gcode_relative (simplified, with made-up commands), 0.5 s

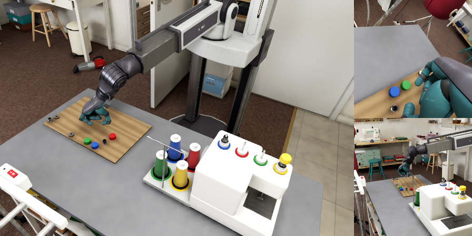R 760 -102 125, -6 14 -99, 53 -84 -15, 17, tips 17 22 104, 17 73 105, 7 36 87, -8 31 78, -18 32 70. Base. Camera 1201 523 798, -65 -39 -65, -56 82 6

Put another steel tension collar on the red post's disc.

G91 G1 X19.9 Y-93.1 Z-44.1 A0.2 B1.0 C-17.4 S17.2
